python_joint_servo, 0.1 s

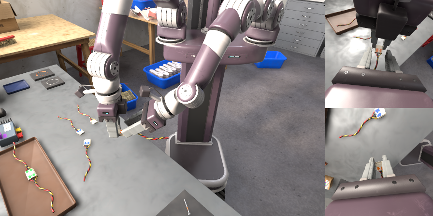R joints 22 46 13 86 0 35 -112, 480 -363 91, 0 0 -100, -100 0 0, 23. L joints -38 72 5 58 88 40 56, 480 -318 105, 0 -82 -57, -100 0 -1, 38. Torso joints 733. Camera 967 -195 542, -81 -3 -59, -4 100 1
right.servo_j([0.391, 0.806, 0.225, 1.502, -0.004, 0.606, -1.962])
right.gripper.move(0.023)
left.servo_j([-0.657, 1.262, 0.095, 1.019, 1.531, 0.706, 0.986])
left.gripper.move(0.038)
torso.move(0.733)

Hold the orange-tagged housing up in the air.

right.gripper.move(0.000)
left.servo_j([-0.668, 1.319, 0.086, 0.968, 1.538, 0.699, 0.987])
